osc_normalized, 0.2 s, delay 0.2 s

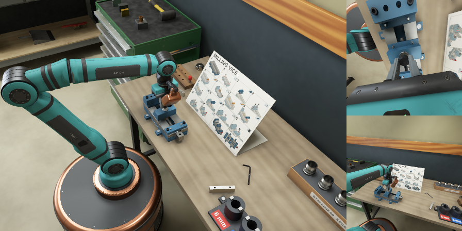R 335 -58 936, 0 0 -100, 100 0 0, 24. Camera -142 -941 1842, 36 62 -70, 87 -50 1

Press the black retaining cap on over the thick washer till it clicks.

[-0.003, 0.002, -0.001, 0.000, 0.000, 0.000, 0.99]
